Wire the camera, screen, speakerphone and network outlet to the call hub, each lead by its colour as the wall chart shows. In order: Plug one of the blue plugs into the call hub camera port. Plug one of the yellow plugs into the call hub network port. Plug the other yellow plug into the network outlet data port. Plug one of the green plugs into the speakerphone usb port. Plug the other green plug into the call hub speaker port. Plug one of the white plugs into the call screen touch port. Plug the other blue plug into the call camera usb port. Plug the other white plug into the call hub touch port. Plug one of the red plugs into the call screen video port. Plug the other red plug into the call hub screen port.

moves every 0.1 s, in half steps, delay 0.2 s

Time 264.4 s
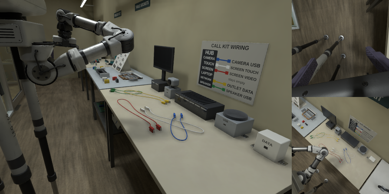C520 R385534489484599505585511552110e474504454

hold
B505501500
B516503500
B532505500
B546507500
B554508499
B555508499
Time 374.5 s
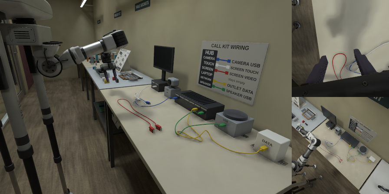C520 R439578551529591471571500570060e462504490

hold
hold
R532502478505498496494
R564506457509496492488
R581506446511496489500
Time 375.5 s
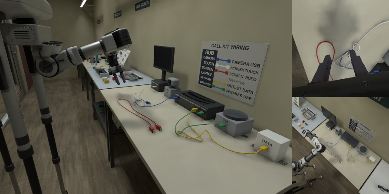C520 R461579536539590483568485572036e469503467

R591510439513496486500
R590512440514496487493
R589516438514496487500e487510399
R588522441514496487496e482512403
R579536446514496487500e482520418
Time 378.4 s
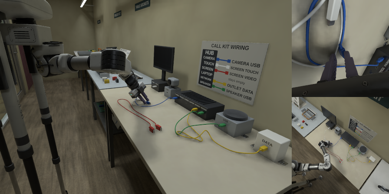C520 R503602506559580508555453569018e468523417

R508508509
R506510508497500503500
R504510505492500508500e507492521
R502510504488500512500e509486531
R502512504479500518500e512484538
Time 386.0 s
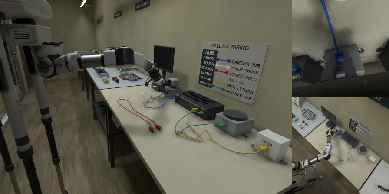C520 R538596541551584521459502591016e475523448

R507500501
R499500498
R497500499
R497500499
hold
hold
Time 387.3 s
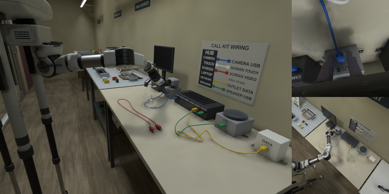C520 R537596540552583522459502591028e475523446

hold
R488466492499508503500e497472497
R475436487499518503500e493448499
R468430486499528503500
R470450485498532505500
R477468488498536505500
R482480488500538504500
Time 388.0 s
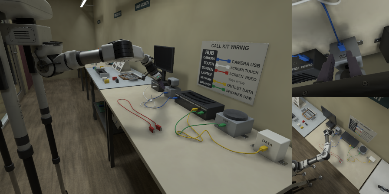C520 R532584538553584513473502596028e474515446

R483490490500538504500
R485494489500536504500e498492527
R485498491500536504500e498494527
R485498491501536506500e498496527
R485500491501538506500
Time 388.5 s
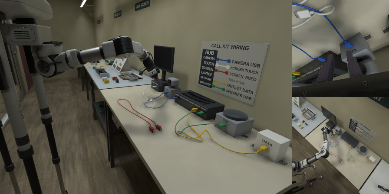C520 R528580535551586495506501600028e473511451

R485502491502538504500
R485504491502536504500
R487504490502536504500
R487504490502536504500
R486506493502538504500e499504522
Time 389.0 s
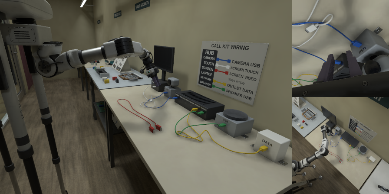C520 R524581532544588480540501592028e473512458

R486506493502538506500e499504522
R486506493502536504500e499506518
R485508491502536504500
R487506490503536503500
R488506492503536503500
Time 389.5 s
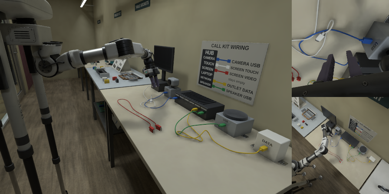C520 R520582530532590469568501573028e473514463

R486508493503538503500
R484510494503538503500
R486508493503536503500e500506504
R486510493503536503500e499504503
R487510490503536501500
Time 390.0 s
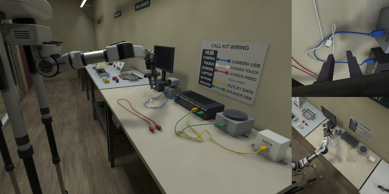C520 R516584528518592464589501545028e474518465

R485512491504536500500
R485514491504538500500
R487520490504538500500
R489526489504536500500
R491538489503530501500
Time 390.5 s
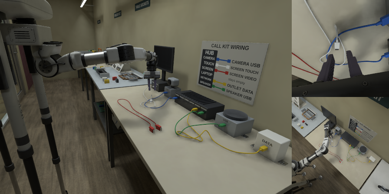C520 R512588526505593464599500512028e474520465

R493546488503524501500e503522488
R496536491502514499500e502514490
R500518496502508499500e501504497
Re500500500
R500500500500500500500
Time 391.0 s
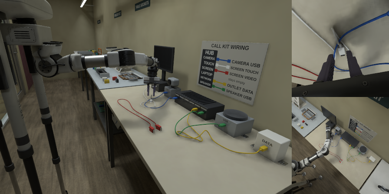C520 R511597523497594466600500491028e475525462

hold
hold
hold
R501506487498500501493
R500512474494502501500
R499516468492502501500
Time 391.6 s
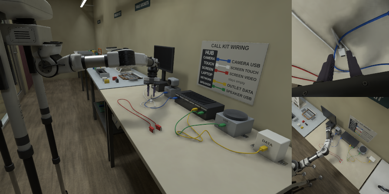C520 R511597523497594466599500490028e475526462

R499516468492500501500
R499518472494500501500
R498522481496502500500
R499524492
R500522500
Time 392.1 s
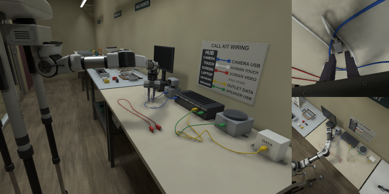C520 R510602515496592460599500489021e475527458

R502512510
R503510518
R502510525
R502510525502500499490
R501510517502500499490
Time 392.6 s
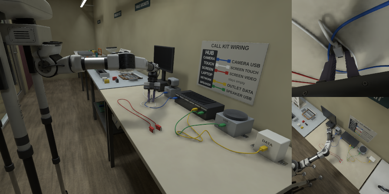C520 R511604516495591459599500488021e475530460

R500510511502500499490
hold
R502510504502500499492
R501510502502500499492
R502510504501500497492
hold
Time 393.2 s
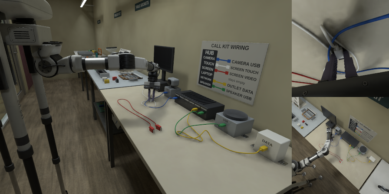C520 R511604519495591459599501489016e475530463

hold
R500502500
R500496496
R503496486e501488482
R503498477e502490480
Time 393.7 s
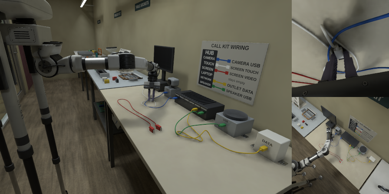C520 R511604519496591459599500489016e475530463

R502502480e501492482
R502504488500500500510e501498493
R500504496500500500505
hold
hold
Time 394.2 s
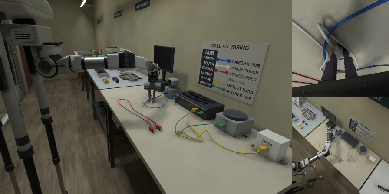C520 R511604514496591460599500489018e475528459

hold
hold
R499500503
R500500511
R502502519
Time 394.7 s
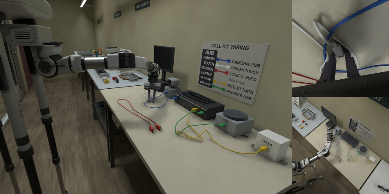C520 R511604514496591460599500489021e475528459

hold
hold
R500500500
R500500500500500500479
hold
hold
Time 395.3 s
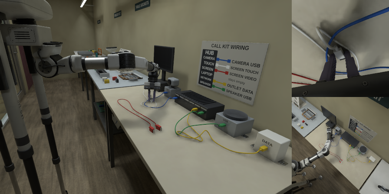C520 R511604517496591460599500489021e475529461

hold
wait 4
R511468489500490500500
R518440477500480500500
R525444467500472500500
R528468464500466500500e499466468
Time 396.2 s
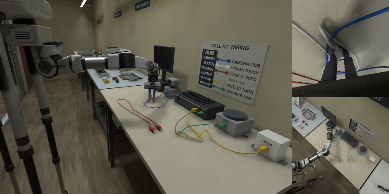C520 R512602516497591459600500491016e475528461

R530484463498462501500e498474464
R530490463500462500500e499482461
R528494464500462500500
R528496464499462498500
R529498466499462498500
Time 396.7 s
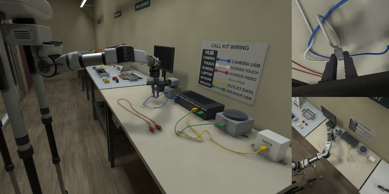C520 R519593507509591460597500522016e475520451

R529498466500462500500
R529498466500462500500e493486457
R527500467500462500500e491484458
R526502465500464500500
R526502465502464499500
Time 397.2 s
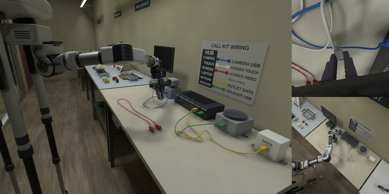C520 R527592498523591465583500555016e474517440

R527502467502462499500
R528502468499462498500
R526504469499462498500e487494460
R522504471500462500500
R522504471500462500500
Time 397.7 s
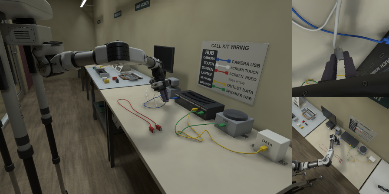C520 R534593489534591475559500580016e471516427

R523508473502462499500
R520512476502462499500
R517514480499464498500e486502467
R507522491499464498500
R497534503500468500500
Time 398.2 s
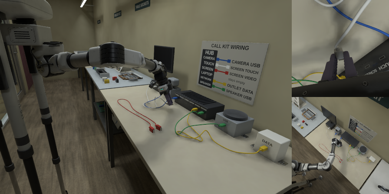C520 R540595481540591489527500596016e467517416

R488540514500476500500
R485534520500484500500
R488522514500492500500
R494510507
R497504503
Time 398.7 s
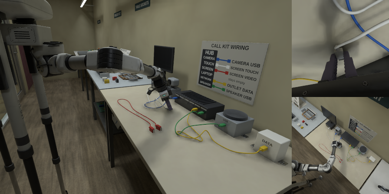C520 R539603482542591499502500600016e466521412

hold
R500500500500498500500
hold
hold
hold
